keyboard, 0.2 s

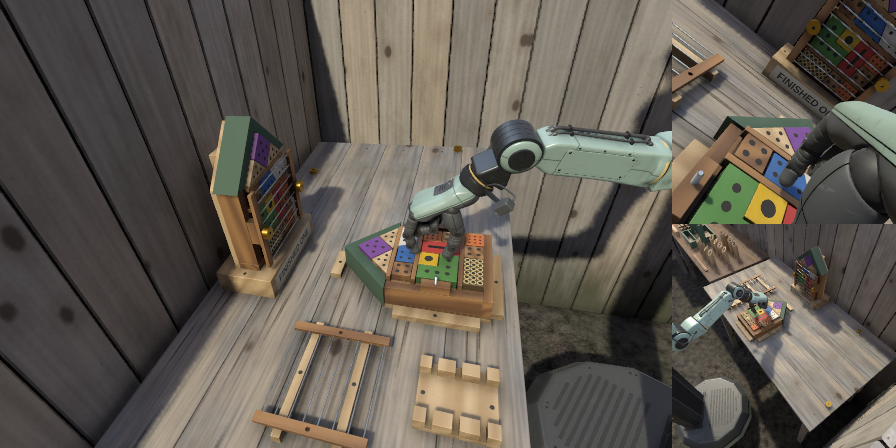R 143 533 608, -2 100 1, -96 -2 29, 29, tips 20 23 149, 20 87 150, 8 54 75, -13 51 67. Base. Camera 637, -6 59 80, 99 10 0

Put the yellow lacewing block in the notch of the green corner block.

> d1 r15 s12 q2 x1 thumb -1 1 0 index 0 1 0 middle 0 -1 6 ring 0 -1 5
